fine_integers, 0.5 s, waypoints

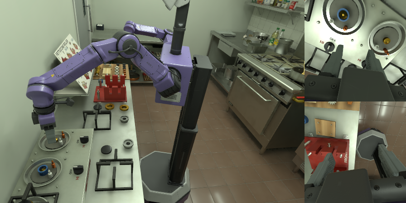R 386 -350 247, 0 0 -100, -87 -50 0, 94. L 511 536 212, 3 2 -100, 56 -83 0, 50. Base. Camera 98 1044 771, 4 -83 -55, -99 -11 9
38596,-34955,24697,-27173,15703,-4,9400,51083,53614,21186,-29868,-9218,-528,5000,0,0,0

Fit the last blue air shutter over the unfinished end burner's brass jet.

38598,-34980,24695,-27157,15694,-10,9400,44369,33144,19553,-28759,-11546,-1386,5000,-2,0,2
